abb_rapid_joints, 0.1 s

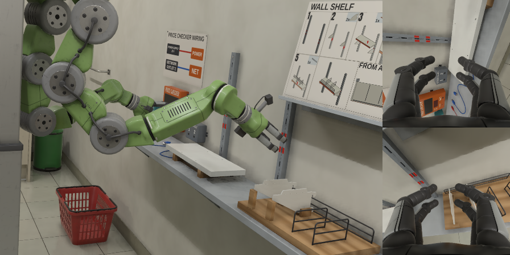R joints 24 -22 54 88 43 -73 106, 612 -334 246, 88 0 -48, -16 -95 -28, 34, tips 18 -25 146, 18 25 147, -18 25 147, -18 -25 147. L joints 13 -15 9 119 41 -62 -4, 571 220 181, 90 -14 -42, -43 -1 -90, 44, tips 18 30 147, 18 -30 147, -18 -30 147, -18 30 147. Torso joints 744. Base. Camera -355 -1300 523, 55 81 -20, 83 -54 11
T_ROB_R: MoveAbsJ [23.5,-22.4,53.9,87.8,43.4,-73.3,106.4], vmax, fine, tool0;
T_ROB_R: g_MoveTo 33.7;
T_ROB_R: Set_thumb [18.4,-24.7,146.4];
T_ROB_R: Set_index [18.4,25.1,146.6];
T_ROB_R: Set_middle [-18.4,24.7,146.6];
T_ROB_R: Set_ring [-18.4,-25.1,146.7];
T_ROB_L: MoveAbsJ [12.5,-14.7,9.5,119.1,41.4,-62.1,-3.6], vmax, fine, tool0;
T_ROB_L: g_MoveTo 44.4;
T_ROB_L: Set_thumb [18.4,30.2,146.8];
T_ROB_L: Set_index [18.4,-30.2,146.8];
T_ROB_L: Set_middle [-18.4,-30.2,146.8];
T_ROB_L: Set_ring [-18.4,30.1,146.8];
Set_torso [744.2];
Set_base [0.0,0.0,0.0];

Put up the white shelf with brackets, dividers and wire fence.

T_ROB_R: MoveAbsJ [17.6,-20.5,57.6,86.3,35.8,-83.4,106.6], vmax, fine, tool0;
T_ROB_R: g_MoveTo 33.9;
T_ROB_R: Set_thumb [18.4,-24.9,146.4];
T_ROB_R: Set_index [18.4,25.4,146.1];
T_ROB_R: Set_middle [-18.4,25.4,146.1];
T_ROB_R: Set_ring [-18.4,-25.0,146.1];
T_ROB_L: MoveAbsJ [10.5,-13.3,11.9,119.2,36.5,-69.3,2.7], vmax, fine, tool0;
T_ROB_L: g_MoveTo 44.6;
T_ROB_L: Set_index [18.4,-30.4,146.9];
T_ROB_L: Set_middle [-18.4,-30.4,146.9];
T_ROB_L: Set_ring [-18.4,30.4,146.9];
Set_base [0.0,0.1,0.0];
